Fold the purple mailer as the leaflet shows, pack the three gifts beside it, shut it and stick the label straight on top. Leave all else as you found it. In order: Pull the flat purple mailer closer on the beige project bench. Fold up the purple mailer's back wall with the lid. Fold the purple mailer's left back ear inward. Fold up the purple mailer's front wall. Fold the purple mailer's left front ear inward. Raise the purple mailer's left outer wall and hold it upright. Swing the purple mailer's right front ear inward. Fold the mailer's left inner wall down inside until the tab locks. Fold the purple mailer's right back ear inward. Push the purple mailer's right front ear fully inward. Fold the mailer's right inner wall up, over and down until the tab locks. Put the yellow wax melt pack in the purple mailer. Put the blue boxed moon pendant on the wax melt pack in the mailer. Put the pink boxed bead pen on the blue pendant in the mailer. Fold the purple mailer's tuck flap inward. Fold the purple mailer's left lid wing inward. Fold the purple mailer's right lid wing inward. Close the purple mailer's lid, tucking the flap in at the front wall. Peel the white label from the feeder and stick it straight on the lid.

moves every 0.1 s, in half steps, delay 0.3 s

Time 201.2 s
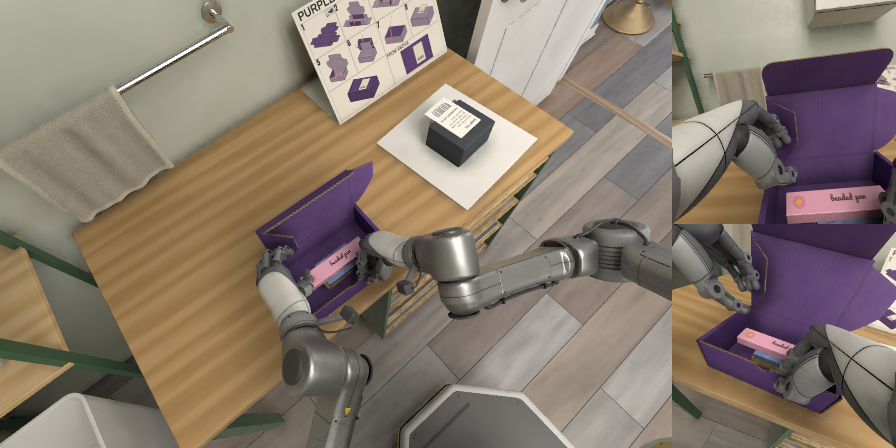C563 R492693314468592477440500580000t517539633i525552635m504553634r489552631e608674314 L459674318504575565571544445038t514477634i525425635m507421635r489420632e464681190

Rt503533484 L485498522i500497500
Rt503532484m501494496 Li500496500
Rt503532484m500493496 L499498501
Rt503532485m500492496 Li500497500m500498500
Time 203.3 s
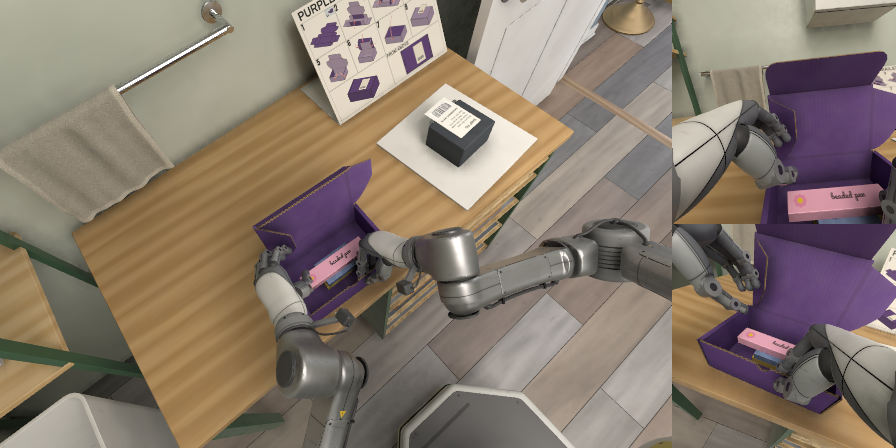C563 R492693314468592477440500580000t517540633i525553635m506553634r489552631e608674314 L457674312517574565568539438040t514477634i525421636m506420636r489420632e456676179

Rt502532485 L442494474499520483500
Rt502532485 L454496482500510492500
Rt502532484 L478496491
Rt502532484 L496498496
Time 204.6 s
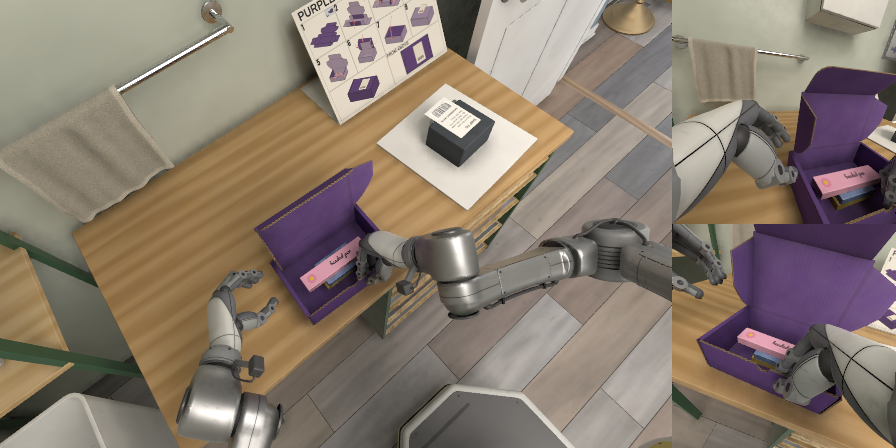C563 R492693314468592477441500581000t516537633i526553635m506553634r489553632e608674314 L443673303545569557558526423040t514477634i524421636m506421636r489420632e436653166

R504492496t500498499i501508500m500506500r500505500 L522478461460530512500t501495500m500505499
R503492497500502500500t499493500i501516500m500512501r500512500 L533478457454530515500t501491499i500506499m500503499
R504492498t498489500i500520498m500514501r500517501 L551488471460522512500t500499500i500500499m500501500
R504494498500502500500t499492501i499515500m500512501r500511499 L569502492472506510500
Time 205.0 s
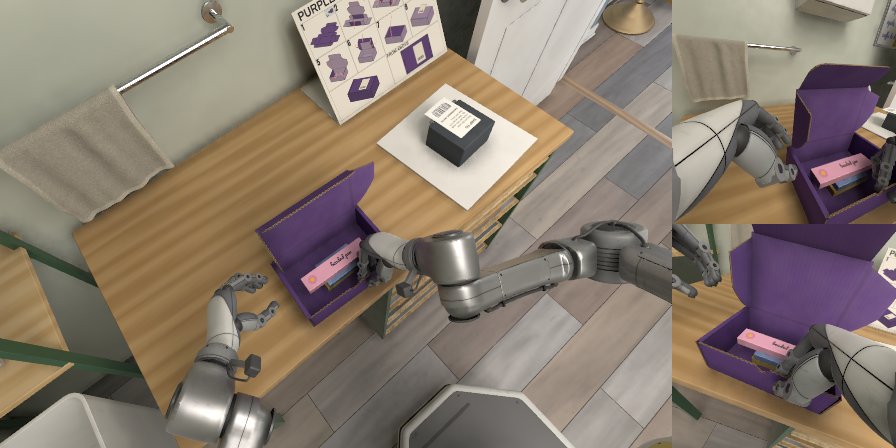C563 R493692313468592477442500581003t516536633i525555636m506556634r489555631e608675313 L446672298547579540547515413030t515473634i524427636m506426636r489426632e427635167

R504494498t499497501i499506501r500508500 L580512513483494509500
R503494497500502500500t500501501 L580516524492486509500t500501500
R504482496t500502500i500499500m500501500r500503500 L579518529496484507500
R504458496t500502500 L579518529496484507500e526562567
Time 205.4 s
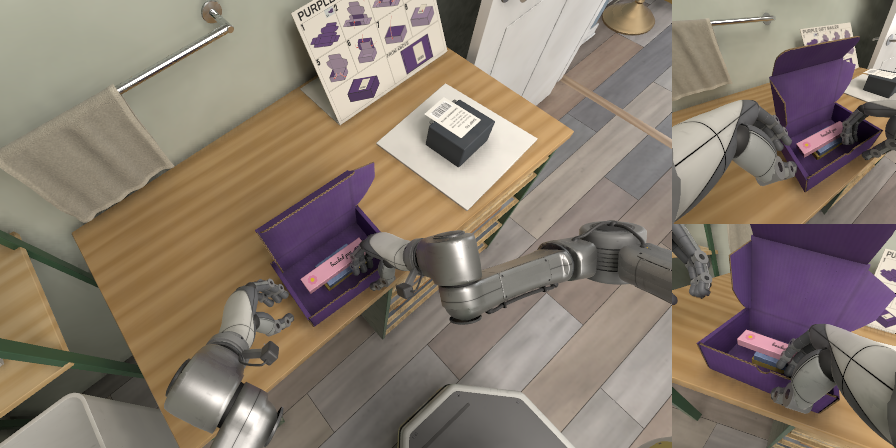C563 R493691313468592478443500582030t515526634i525574635m506571635r489571631e607675313 L458672295543588519541500409028t515471634i524427635m506427636r489426632e424628175

R509440502500498500500t500499500i500502500m500503500r500503500 L581518527496484507500e527556571
R519436512499496501500t499495500i500506500m500507500r500506500 L579518529498484509500
R537446528499490501500 L563528522497488506500
R556462545497484503500 L533542511
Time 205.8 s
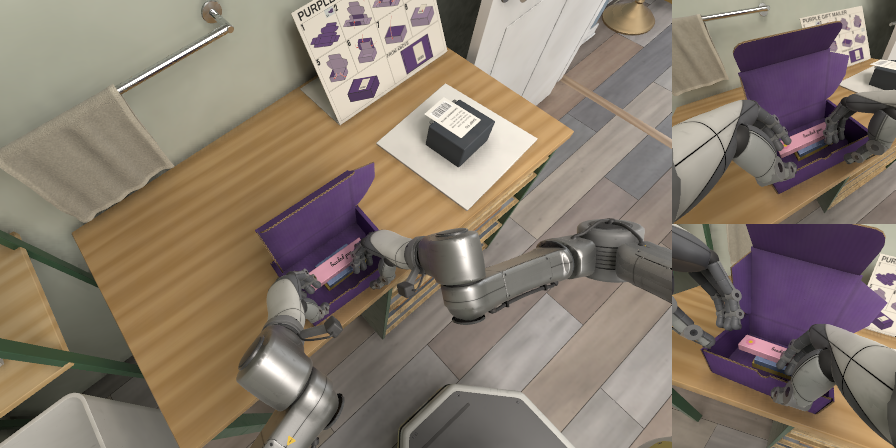C563 R493684313468592478443500582029t515528634i525573635m506573635r489574631e606673315 L473676300536591521551500414028t515471634i524427635m506427636r489426632e429641188

R568474556497480503500 L510554501500498500500
R571478559497480503500e598452535 L501554496
R567478569498488511500 L501540499t500497500i500502500m500504499r500504500
R561478585497500527500 L499520501t501496500i500503500m500506499r500505500
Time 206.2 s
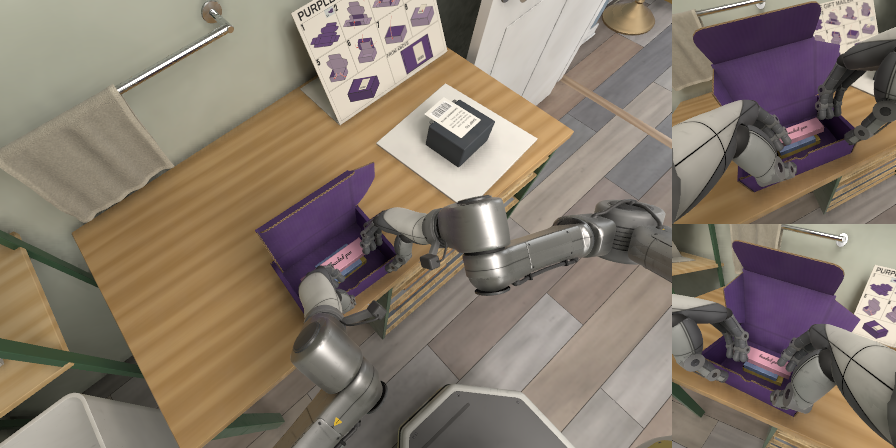C563 R503675321469591474435500576039t514523634i525579635m506579635r489579631e617666322 L481685304532592522556500417028t515471634i524427635m506427636r489426632e435651194

R556480596496510540500 L497504503m500505500r500506500
R554480601497514545500 L497498503t501496500i500503500m500504500r500506500
R540484601498514541500 L497498503i500503500m500504500r500506500
R516486601499512534500 Lt501497500i500503500m500505500r500506500
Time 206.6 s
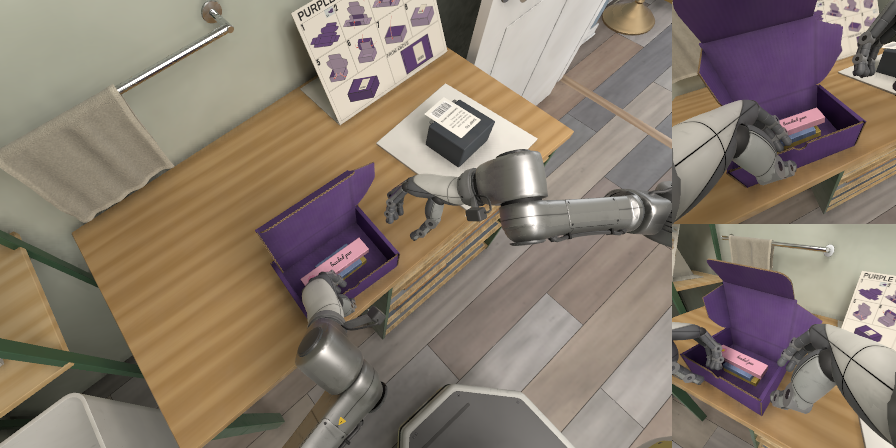C563 R515671337455584471434491575040t514523634i525579635m506579635r489579631e638661321 L481690304532592522556500417021t516468634i524430635m506432635r489431632e437654193

R485492594500508524500 Lt501497500i500503500m500505500r500506500
R456496584501506514500 Lt501496500i500503500m500505500r500506500
R435502565 Li500503500m500505500r500506500
R424510542 Lt501497500i500504500m500505500
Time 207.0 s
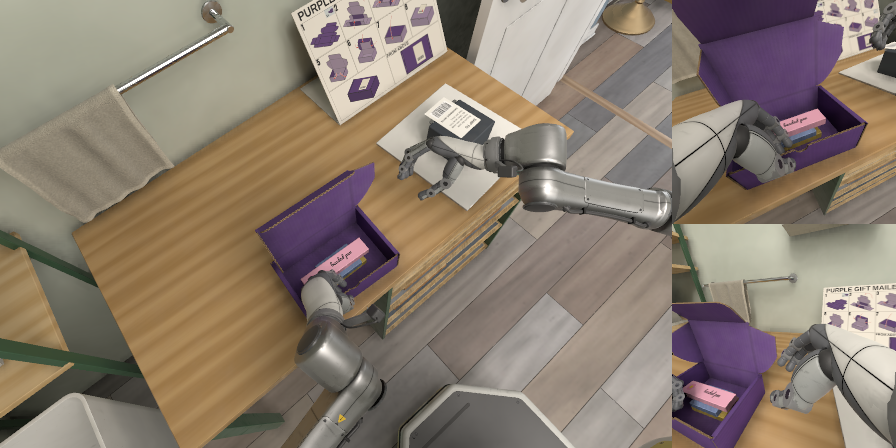C563 R519667358434570474444477579040t514523634i525579635m506579635r489579631e645662318 L481690305532592522556500417013t516464634i524433635m506438635r489439632e437654193

R424518509 L500500497t500501500m500504500
R429526476 L500506497i500504500m500503500
R454524458 L500510497i500504500
R491512454 L501512496i500504500
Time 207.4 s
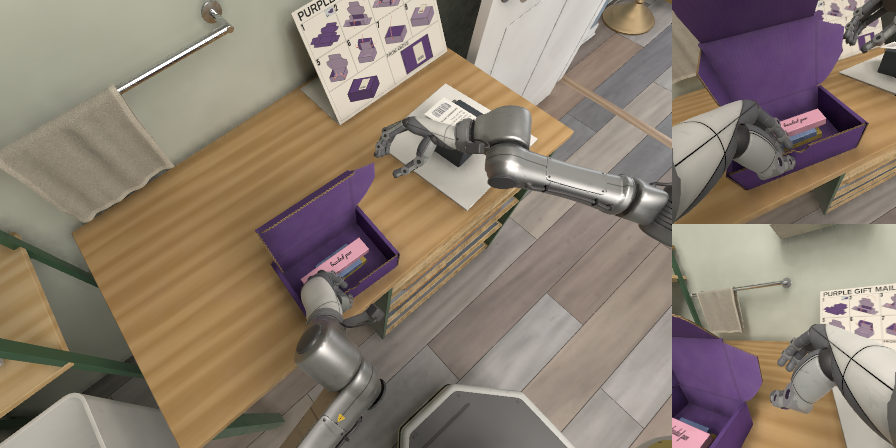C563 R505669369432569475445475580040t514523634i525579635m506579635r489579631e631663322 L480690305532592522556500417005t516462634i524437635m506444635r489444632e437654193

R518502457 L503508497i500504500
R528498458 Li500504500
R525500455 Lt501493498i500502499m500503499r500503500
R518502454 Lt502479493i498509496m500507497r500504500
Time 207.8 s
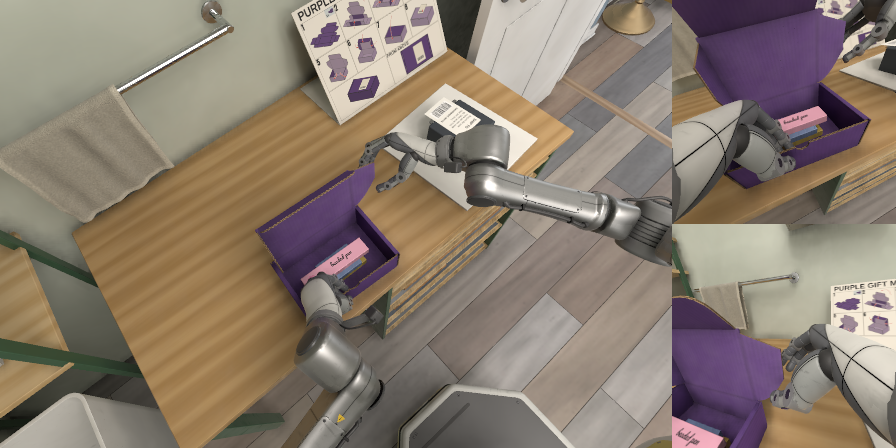C563 R501673360432569475446475580040t514523634i525579635m506579635r489579631e627669317 L480693304532592522556500417004t516463634i525442635m506445636r489444632e438655193

R508502450 Lt504467485i497515492m499510494
R498502449 Lt504465483i497515492m499511494r500508496
R489504450504504498500i500497500 Lt504465483i497515492m499512494r500509496
R481504450511512497500 Lt504465483
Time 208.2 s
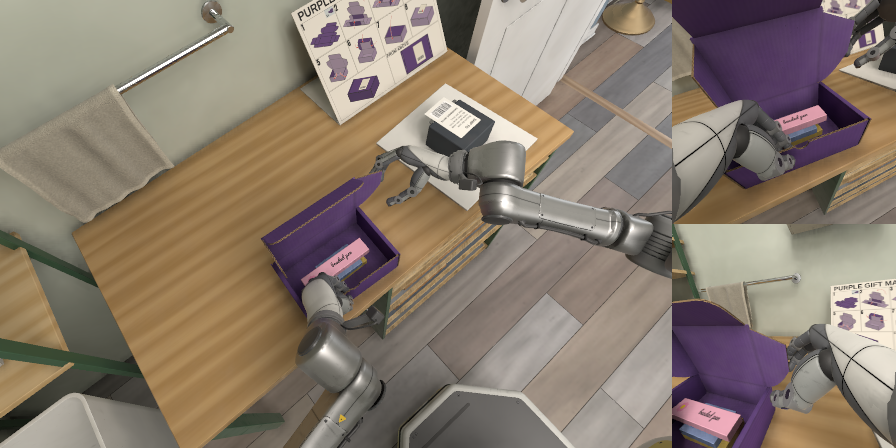C563 R505673352432569476446475580041t514523634i525581636m506579635r489579631e631673312 L481693304532592522556500417000t517460634i524446634m507446635r489446633e438655193

R471504452515518495500i500495499m500499500 L500498500t504465483i496513493r500508496
R464502456518520495500i500494499e434546442 Lt504464482
R457500464518522495500i501494499m501497500e427540444 Lt504464483r500508496
R453502471520524493500e419534443 Lt504464482i496512494
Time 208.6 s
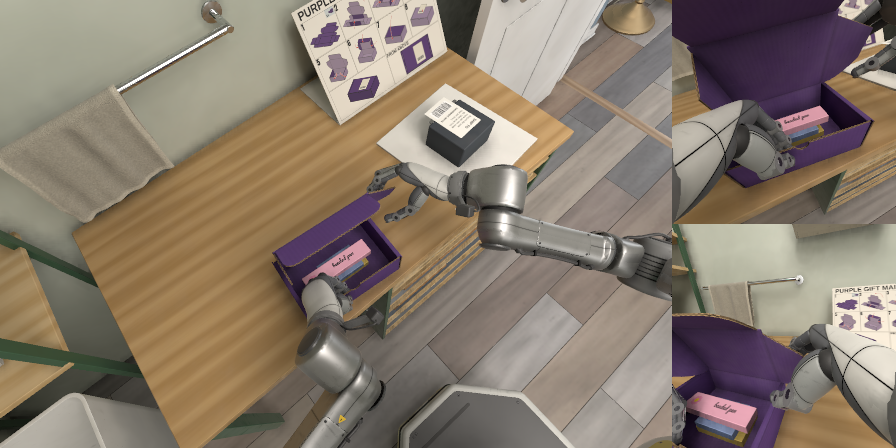C563 R501674343432572486452471583042t514523634i525582636m506581635r489579631e625682302 L480693304532592522556500417000t517460634i525447633m509447635r489446632e438655192

R451504480520524493500i500496500e417526446 Lt504464482
R451504488520524493500m500497500r500497500e418518453 Lt504464482
R452504497515520495500e432506476 Lt505464482
R454502509511514497500i500502500m499500500e451490509 Lt505464482r501509496
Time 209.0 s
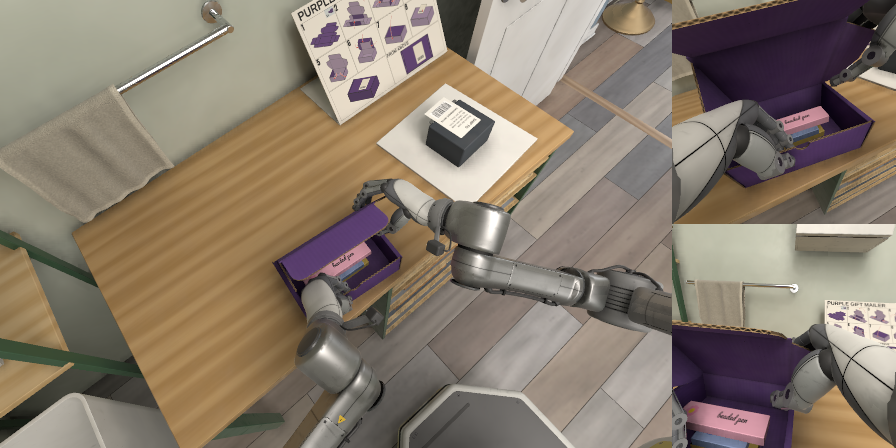C563 R493674339434575507465461585039t514523634i525577635m507579636r489581631e609689291 L480693304532592522556500417000t517461634i528448633m509447635r488447632e438655193

R458504519i500503500e466482529 Lt505464482r501508496
R467504524i500503500m500501500e473484527 Lt505464482i492513493m497510494r501506497
R478504518501502499500e480490517 Lt505464482
Lt505464482i492514493r500504498
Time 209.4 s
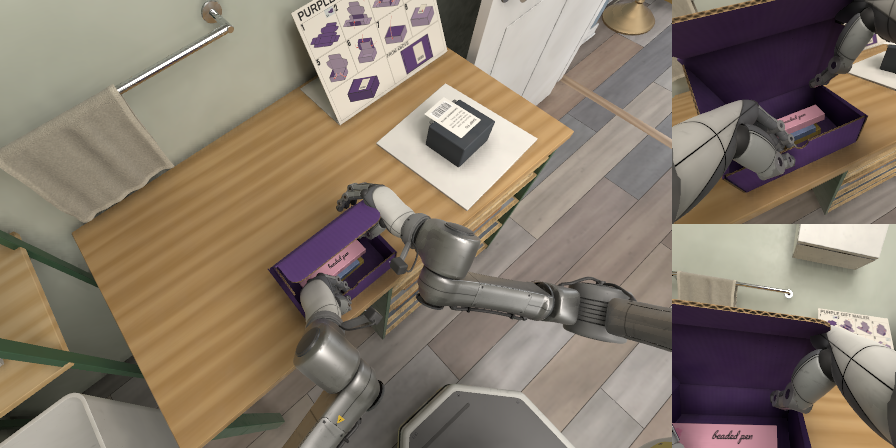C563 R484674341437575519472455585038t514523634i525577635m506578636r489579632e599688291 L480693304532592522557500418000t517461634i529447633m509448635r489449631e438655193

R493508502 Lt506464482
R494508500 Lt506464482i493515492
Lt506464482
Rr500500499 Lt506464482
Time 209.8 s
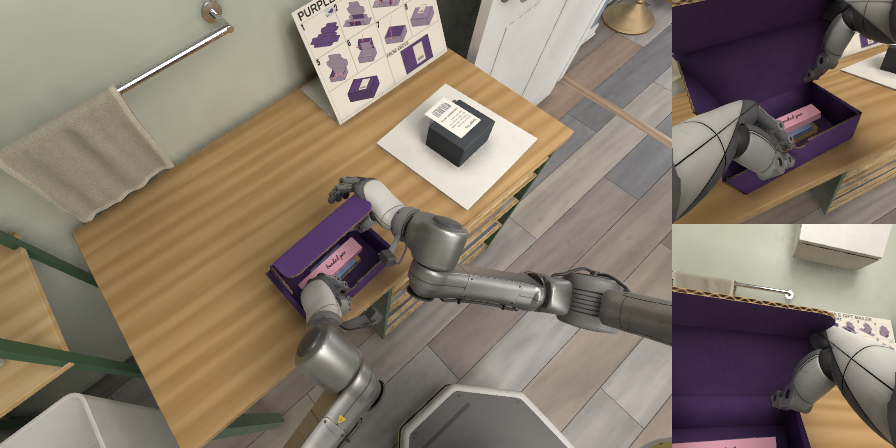C563 R482674344437575519472455585039t514523634i525578635m507578636r489579631e597687293 L480693304532592522557500418000t517460634i526446634m509448635r489449631e438655193

Lt506464482
Lt506464482m497511493
Rr500501500 Lt506464482
Lt505465482m498511494
Lt505465482m501509495r501505497
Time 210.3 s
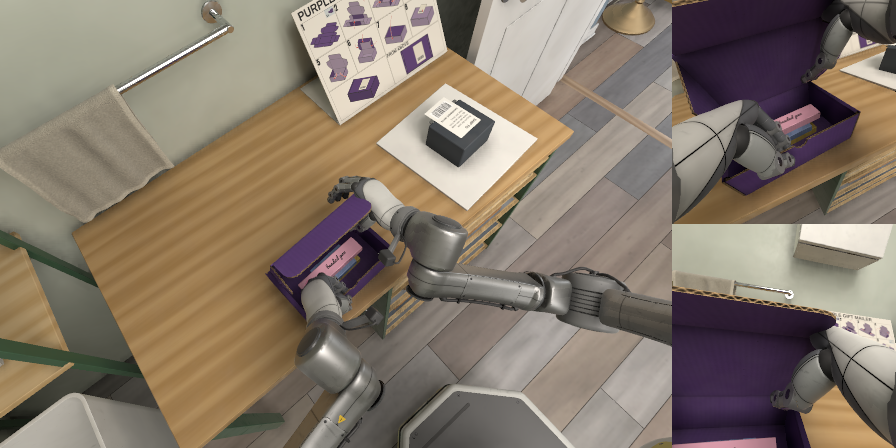C563 R481674344437575519472455585039t514523634i525578635m507578636r489579631e597687293 L480693304532592522556500417000t517460634i524446634m508447635r488449631e438655193

Rr500500501 Lt505465482
R507506490501500499500 Lt505465482
R524504476500498500500 Lt505465482r500504498
R542502468494494500500e539514481 Lt505465482
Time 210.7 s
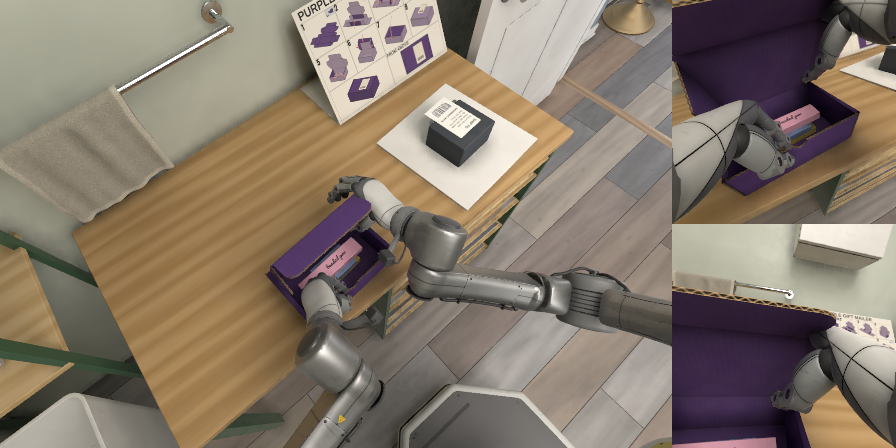C563 R481674344437575519472455585039t514523634i525578635m507578636r489580631e597687293 L480693304532592522556500417000t517460634i524446634m504448635r489449631e438655193

R555500475490486502500e555510493 Lt505465482
R562500489485480505500e575496519 Lt504465482
R564500507478474507500r500496499e589478545 Lt504465482i498515492
R562500524475470507500r500495499e595460565 Lt504465482i498514493m501510494r500507497
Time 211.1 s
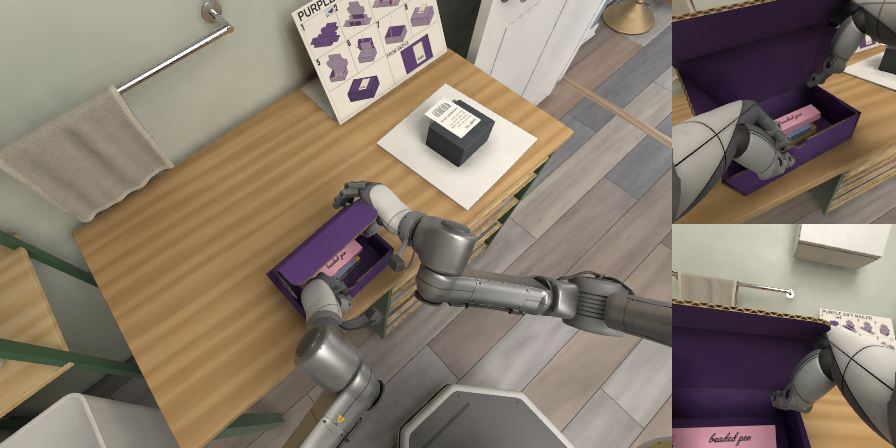C563 R487674339436575515469458585039t514523634i525578635m507579636r489582632e605689291 L480693304533592522556500417000t517460634i523446634m505447635r489449631e438655192

R556498537475470507500m499498499r500495499e594444578 Lt504464482m501511494r500508496
R550496543479474505500m499497499 Lt504464482i502512494
R545496546485482505500r500496499 Lt504464482r501509495
R533496538490490502500m500497499 Lt504464482
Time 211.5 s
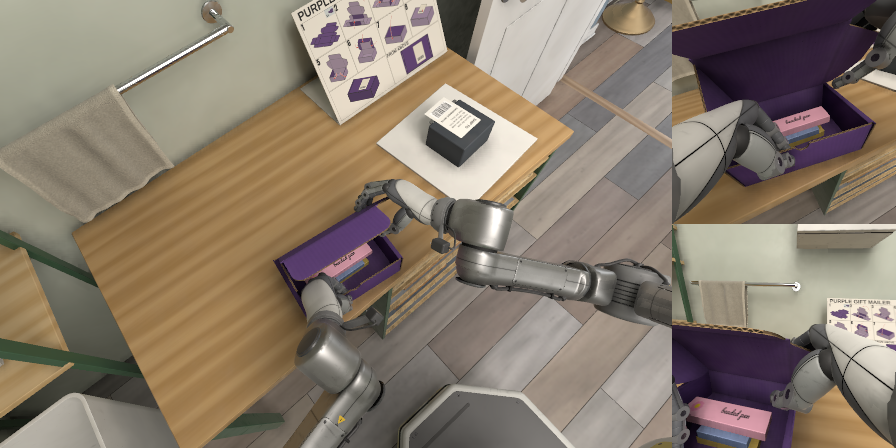C563 R499674340432573491455468583041t514523634i525579635m507581636r489581632e624682302 L480693304532592522556500417000t517460634i519448633m506447635r489446632e438655193

R518496522 Lt503464482
Rr500501500 Lt503464482r499508496
R501498499500500500500i499498500r500502501 Lt503464482
Lt503464482
